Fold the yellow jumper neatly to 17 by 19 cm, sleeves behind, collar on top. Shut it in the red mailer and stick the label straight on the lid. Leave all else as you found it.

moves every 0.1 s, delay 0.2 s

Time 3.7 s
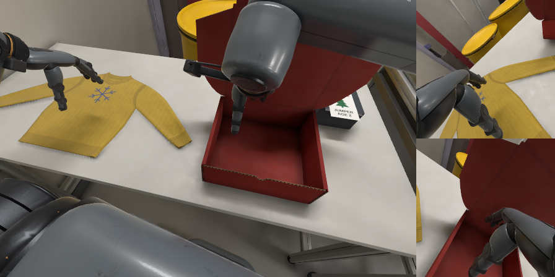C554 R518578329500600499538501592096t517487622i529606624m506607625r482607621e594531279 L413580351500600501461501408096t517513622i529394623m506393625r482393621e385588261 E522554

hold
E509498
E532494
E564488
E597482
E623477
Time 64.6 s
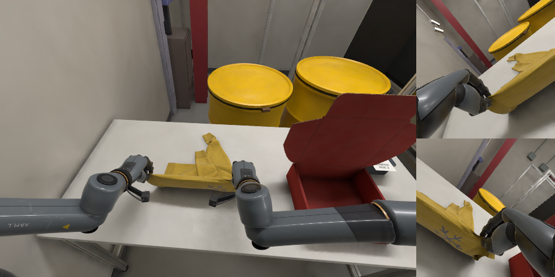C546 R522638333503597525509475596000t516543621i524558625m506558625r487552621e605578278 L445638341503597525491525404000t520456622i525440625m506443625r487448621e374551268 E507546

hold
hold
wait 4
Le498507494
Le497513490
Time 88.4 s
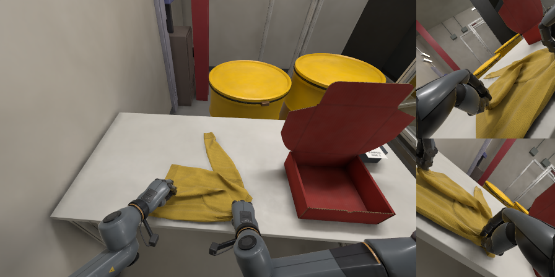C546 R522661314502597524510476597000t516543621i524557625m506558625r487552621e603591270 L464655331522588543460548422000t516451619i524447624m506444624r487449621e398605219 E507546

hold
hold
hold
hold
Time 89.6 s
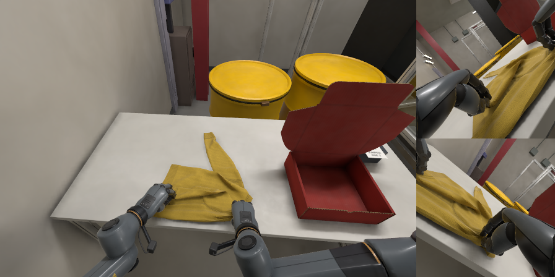C546 R522661314502597524510476597000t516543621i524557625m506558625r487552621e603591270 L463658330523587544460550423000t516458622i524444624m506443624r487444621e400607216 E507546

Lt500505501i500496500m500496500r500495500
Lm500497500
L500499499t500502500
Lt500500499i500501500m500500501r500500499
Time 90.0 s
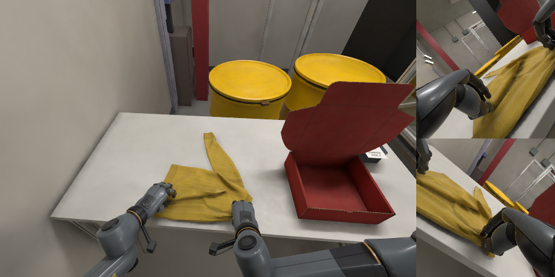C546 R522661314502597524510476597000t516543621i524557625m506558625r487552621e603591270 L463658330523587544460550423013t517468624i525439625m506439624r486439621e400607216 E507546

Lt500503500i500497500m500497500r500497500
Lt500501500i500499500m500499500r500499500
L499499499t500506500i501494500m500495500r499494500
Lt500502500i500498500m500498500r500498500
L499498499499499500500t500505500i500495500m500495500r500495500
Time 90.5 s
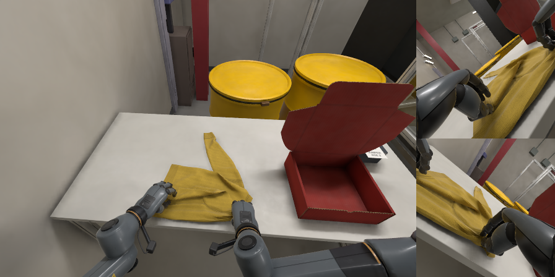C546 R522661314502597524510476597000t516543621i524557625m506558625r487552621e603591270 L463658330523587544460550423017t517470624i525436625m506436625r486436621e400606216 E507546

L500497499498498500500t500501500i500499500m500499500r500499500
L500493499497497501500t500505500i500495500m500495500r500495500
L500487499496496502500t500501500i500499500m500499500r500499500
L500483499495496502500t500505500i500496500m500496500r500496500
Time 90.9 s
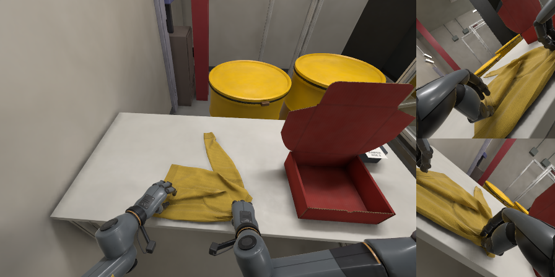C546 R522661314502597524510476597000t516543621i524557625m506558625r487552621e603591270 L463657329522588543461548422025t517474624i525432625m506432625r486432621e398605217 E507546

L500480499495496502500t500501500i500501500m500501500r500501500e478485517
L500480499495496502500t500504500i500497500m500497500r500496500e481486517
L501483499495495502500i500497500e485490516
L502487501495495502500m500497500r500497500
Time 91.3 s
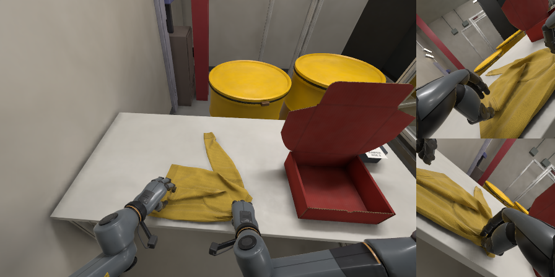C546 R522661314502597524510476597000t516543621i524557625m506558625r487552621e603591270 L463649329517591538465541416031t517477624i526430625m506430625r485430621e389599223 E507546

L504491504495494501500
L508494510494493501500
L513494515494493501500
L518494521494494502500
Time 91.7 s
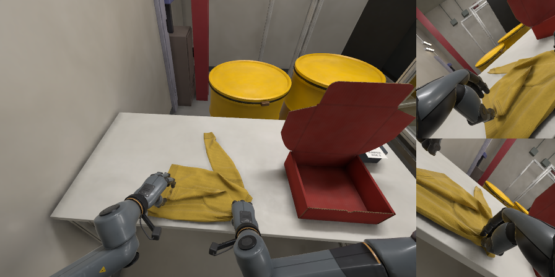C546 R522661314502597524510476597000t516543621i524557625m506558625r487552621e603591270 L464644330512594532472534410036t516479624i526427625m506427625r485427621e388600231 E507546

L522495525494494502500
L525496529494494501500
L527496531494493501500e530520547
L528496532494493501500
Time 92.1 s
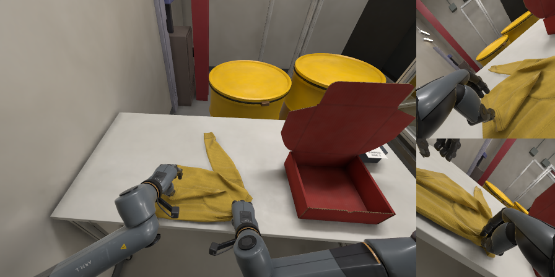C546 R522661314502597524510476597000t516543621i524557625m506558625r487552621e603591270 L472642339507597525480525405036t516479624i526427625m506427625r485427621e396610248 E507546

L528496533495493501500
L528497532495494501500
L527497530494494501500
L525498528494494501500
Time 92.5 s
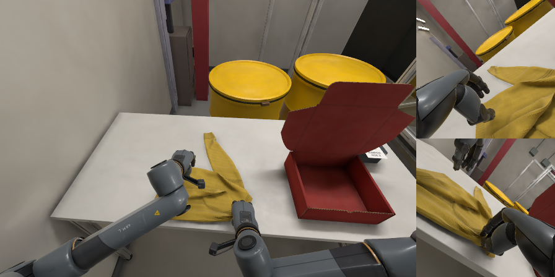C546 R522661314502597524510476597000t516543621i524557625m506558625r487552621e603591270 L483641353503599517490517402036t516479624i526427625m506427625r485427621e412616267 E507546

L522498525495494501500
L519500522496495501500
L517502519498496500500
L515505518499497500500
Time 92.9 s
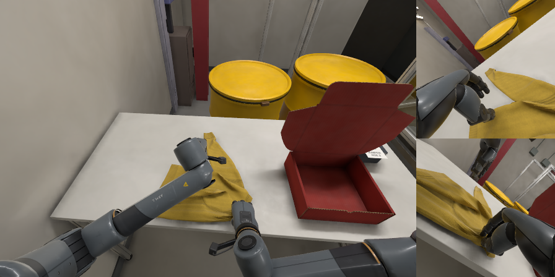C546 R522661314502597524510476597000t516543621i524557625m506558625r487552621e603591269 L494640364500600508498508400036t516479624i526427625m506427625r485427621e426615280 E507546

L514508517499497500500
L514511516498497499500e516494514
L514513515498497499500
L513514515499497500500
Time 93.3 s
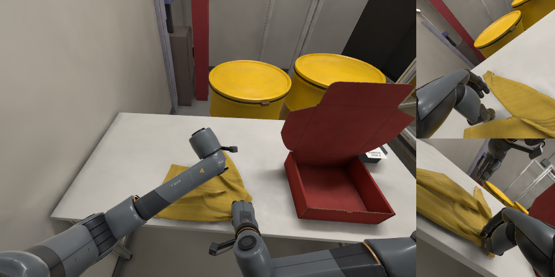C546 R522661314502597524510476597000t516543621i524557625m506558625r487552621e603591270 L500643372500600505504505400036t516479624i526427625m506427625r485427621e435613287 E507546

L512514514499497500500
L511515513498498500500
L511516511498498499500e513493510
L510516510499498500500e508490513
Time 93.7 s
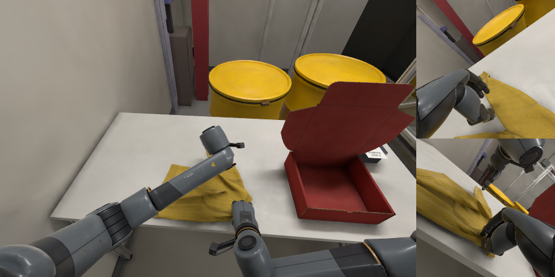C546 R522661314502597524510476597000t516543621i524557625m506558625r487552621e603591270 L506649378500600502508502400036t516479624i526427625m506427625r485427621e442610291 E507546

L509515510499498500500e507488514
L506510508e505491511
L503504503500499499500e502496504
hold
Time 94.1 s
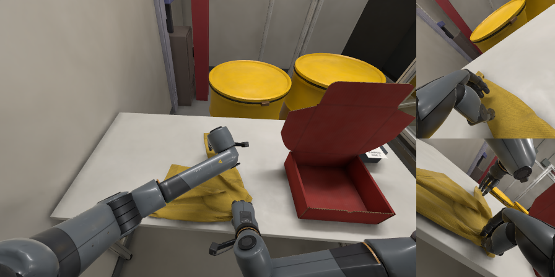C546 R522661314502597524510476597000t516543621i524557625m506558625r487552621e603591270 L510656382500600499511499401036t516479624i526427625m506427625r485427621e446606296 E507546

hold
hold
L500501500
L501504500
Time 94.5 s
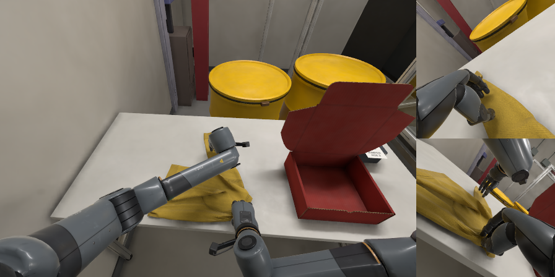C546 R522661314502597524510476597000t516543621i524557625m506558625r487552621e603591270 L510657383501600499511499401036t516479624i526427625m506427625r485427621e446606296 E507546

L501506500
L501505500
L501505500
L501505499
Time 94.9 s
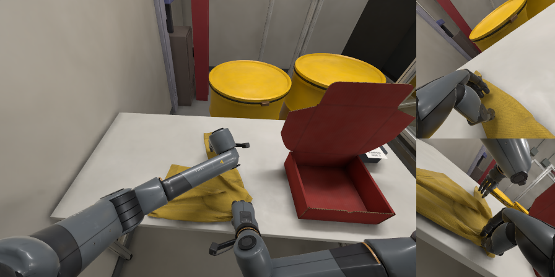C546 R522661314502597524510476597000t516543621i524557625m506558625r487552621e603591270 L510658383501600499511499401036t516479624i526427625m506427625r485427621e447606296 E507546

L501505499
L500506500
L500506500
L500505500
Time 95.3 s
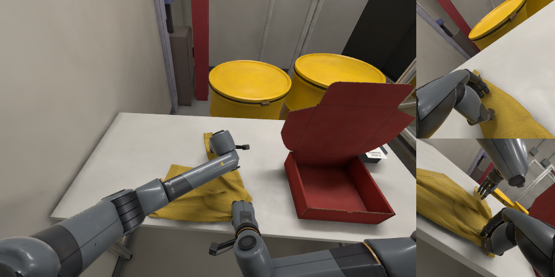C546 R522661314502597524510476597000t516543621i524557625m506558625r487552621e603591270 L511661383501600499511499401036t516479624i526427625m506427625r485427621e447606296 E507546

L500505500
L500506500
L500500500
hold
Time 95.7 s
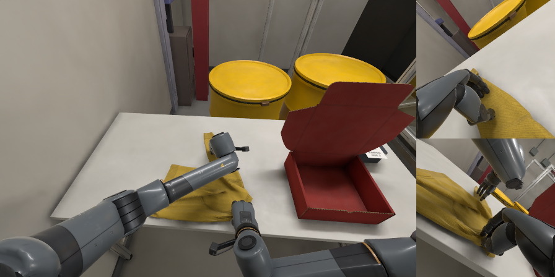C546 R522661314502597524510476597000t516543621i524557625m506558625r487552621e603591270 L511663383501600500511500401036t516479624i526427625m506427624r485427621e448607296 E507546

hold
hold
hold
Lm500499500
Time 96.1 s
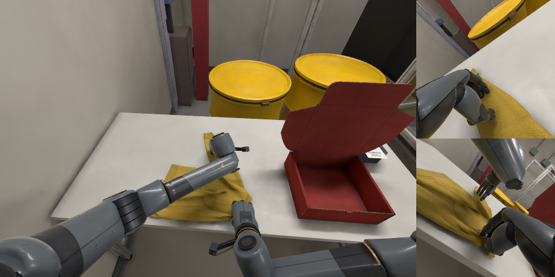C546 R522662314502597524510476597000t516543621i524557625m506558625r487552621e603591269 L511663383501600500511500401036t516480624i526427625m506427625r485427621e448607295 E507546

hold
hold
L500501500
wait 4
L500502500500498500500
L500502501500497500500
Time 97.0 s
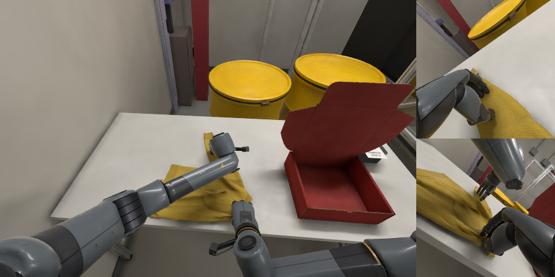C546 R522661314502597524510476597000t516543621i524557625m506558625r487552621e603591270 L511663383501600500511500401036t516480624i526427625m506427624r485427621e448607296 E507546

L500501502500496501500
L500501503500496501500
L501502505499495500500m500499501
L501502506499495500500
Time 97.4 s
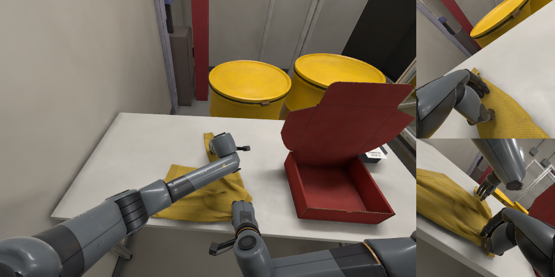C546 R522661314502597524510476597000t516543621i524557625m506558625r487552621e603591270 L511663384500600500516500401036t516480624i526427625m506427624r485427621e450606296 E507546

L501501506500496500500t501500500
L501501507500496500500
L502502508500496500500
L502502509500496500500
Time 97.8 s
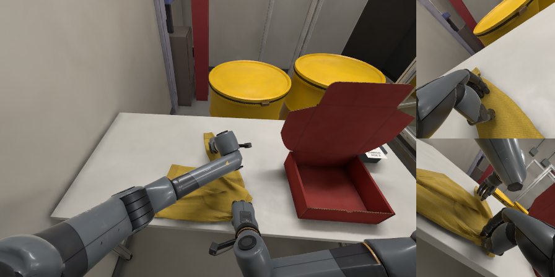C546 R522661314502597524510476597000t516543621i524557625m506558625r487552621e603591270 L511663386500600500523500403036t517480624i526428625m506427625r485427621e454604297 E507546

L502501509500496500500t500499500
L502501509500496500500
L502502509500497500500i500498500m500498500
L502501508500497500500
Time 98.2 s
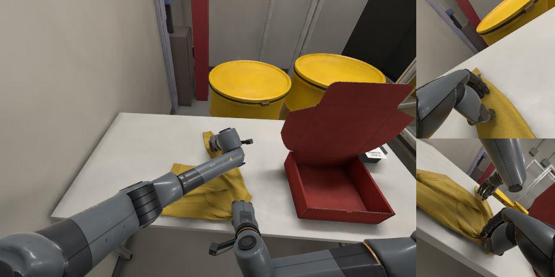C546 R522661314502597524510476597000t516543621i524557625m506558625r487552621e603591270 L512663390500600500529500404036t517480624i526428625m506428625r485427621e459601299 E507546

L501501506m500497500
hold
Lm500498501
hold
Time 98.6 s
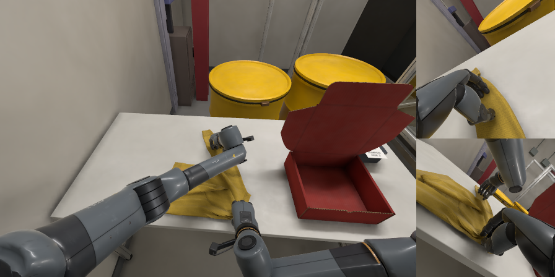C546 R522661314502597524510476597000t516543621i524558625m506558625r487552621e603591270 L513663392500600500531500405036t517479624i526427624m506426624r485427621e462599300 E507546

Li500498501
hold
Rt504517493i499486495m500492497r500501500 L499499500
Rt502502499i500495498m500497498r500505500 L499497500m500499500
Rt501492502i500501500m500501500r499507499 L499495500
Rt501491502 L501493500i500501500m500501500
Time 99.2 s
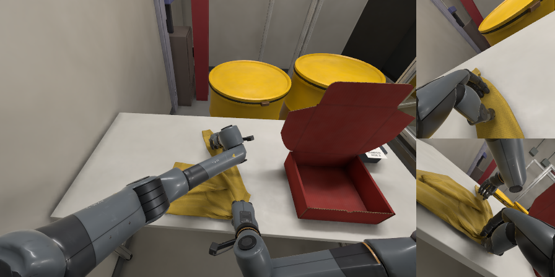C546 R522661314502597524510476597000t516543622i524558625m506558625r487553621e603591270 L513662392500600500531500405037t517479624i526426625m506425625r485427621e462599300 E507546

R500499499t501488502i500505500m500504500r499507500 L501493500
Rt501493501i500503500m500502500r500503500 L500493500i500501499
Rt500494500i501506500m500505500r499506500 L500493499
Rt500499500i500502500m500502500r500502500 L500493499
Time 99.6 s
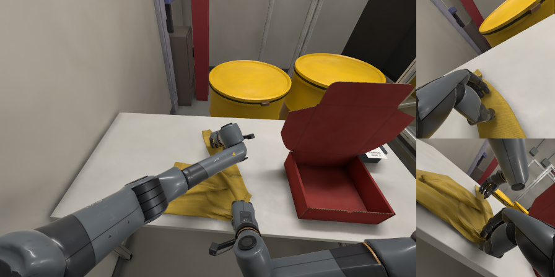C546 R522661313502597524510476597013t517531624i525561625m506561625r486561621e603591270 L513659392500600500531500405036t517479624i526427625m506426625r485427621e461599300 E507546

Rt500496500i501506500m500506500r499506500 L500493499
R500499499t500498500i500502500m500502500r500502500 L499494499
Rt500494500i501506500m500507500r499506500 L499494499
R500499500t500498500i500502500m500502500r500502500 L498494498500502500500t500501500
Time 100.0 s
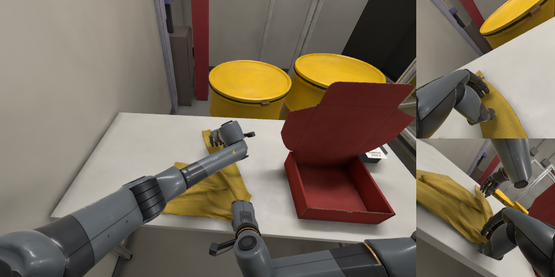C546 R522661313502597524510476597021t517528624i525566625m506566625r486566621e603591269 L513656392500600500531500405036t517479624i526427624m506426625r485427621e460599300 E507546

R500498500t500494500i501506500m500506500r499506500 L495494497500504500500
R500496500499500500500t500498500i500502500m500501500r500502500 L491494497501505500500
R500492500t500495500i500504500m500504500r500504500 L485493496501505500500
R501487500498500500500t500498500i500501500m500501500r500501500 L481493495501505500500r500499500e471506498
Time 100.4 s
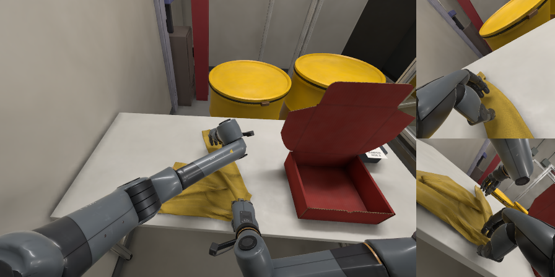C546 R522660313502597523510477597030t517523624i526571625m506570625r485571621e604591269 L511654391500600501527501404037t517480624i526427624m506426625r485427621e455601300 E507546

R502483500498500500500t500497500i500503500m500504500r500503500 L478493494501506500500e467505498
R502481500498500500500m500502500 L475494493500506500500
R503480500498500500500t500497500i500503500m500503500r500503500 L472494493500505500500
R503481500498500500500 L470494493501505500500t500501500i500499500m500499499
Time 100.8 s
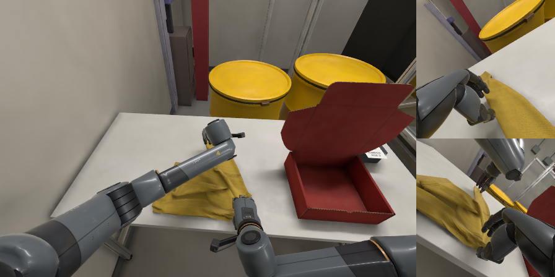C546 R523654313502598520510480597036t517521624i526573625m506573625r485573621e606587269 L501651388500600502518502402037t517480624i526427624m506426625r485426621e442604298 E507546

R503485500498500500500t500498500i500502500m500502500r500502500e505489502 L469494492501506500500
R503488500498499500500 L469495492500506500500
R504491502498498500500t500499500 L469495493500505500500
R505494504498498500500 L470496493501505501500
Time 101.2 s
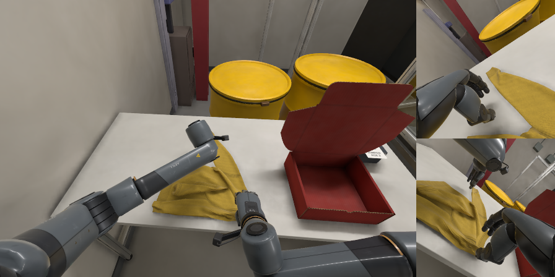C546 R524647313501598517509483598040t517518624i526575625m506576625r485576621e609583270 L488649385500600504510504401039t517481624i526426624m506426624r485426621e428607293 E507546

R506495507498497500500 L473497493501505501500
R507496510498497500500 L475498494500505500500
R508496513498497500500 L477499494500506500500e476495491
R508496516498497500500 L480499495500506500500t500501500r500499500
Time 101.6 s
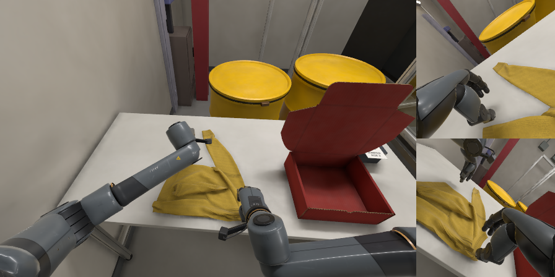C546 R526645316501599514505486599041t517518624i526576625m506576625r485576621e611578269 L476647382500600505502505400039t517481624i526426624m506425624r485426621e417607287 E507546

R509496518498498500500 L482500496499505500500
R510496519498498500500 L483501496498505500500
R511496521498497500500e504484502 L484501496499505500500
R511497522499497500500e503486502 L486501496499505500500i500499500m500499500
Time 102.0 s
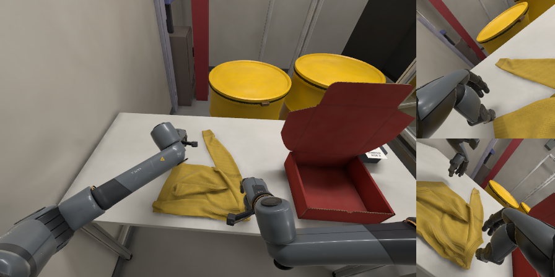C546 R530643323500599511502489599041t517518624i526576625m506576625r485576621e614573269 L468647380500600504494504400039t517481624i526426624m506425624r485425621e408605284 E507546

R511498523499498500500e502487503 L486501496498505500500
R511498524498498500500e501489503 L486501497499505500500
R512497525498497500500e501490502 L487502497499504500500
R511498525e501490503 L489502497499504500500t500501500r500499500
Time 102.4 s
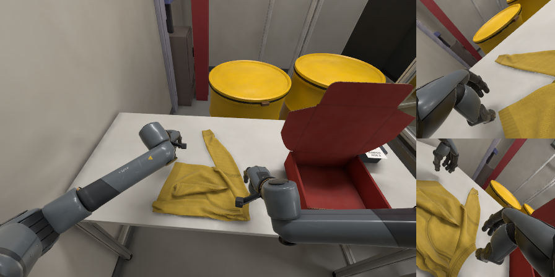C546 R535642333500600509498492600041t517518624i526576625m506576625r485576621e615567270 L462647379500600502486502401040t517481624i526425624m506425624r485425621e403602281 E507546

R511498524499498500500e499493504 L489502497499504500500
R511499524499498500500e499493504 L490503498499504500500
R511499524499498500500 L490503498499504500500
R510499522499498500500 L491503498499504500500
